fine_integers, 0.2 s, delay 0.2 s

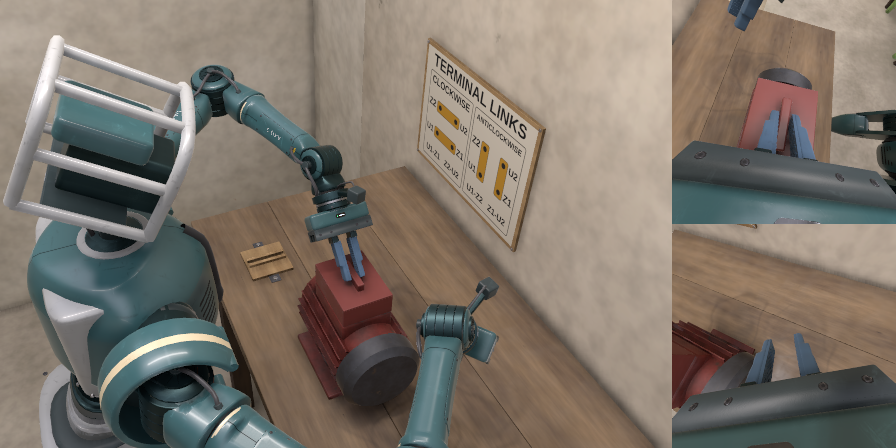R 531 -193 205, 50 35 -79, 58 -81 0, 29. L 409 7 236, 1 -68 -73, -100 0 -1, 16. Base. Camera 37 -758 1074, 31 70 -65, 92 -40 0
53076,-19317,20509,-26671,-8563,-9180,2864,40859,736,23580,17874,-17885,7071,1595,0,0,0

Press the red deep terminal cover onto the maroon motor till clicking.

53037,-19344,20497,-26672,-8564,-9180,2864,40727,785,23499,17923,-18028,6921,4117,-1,0,0
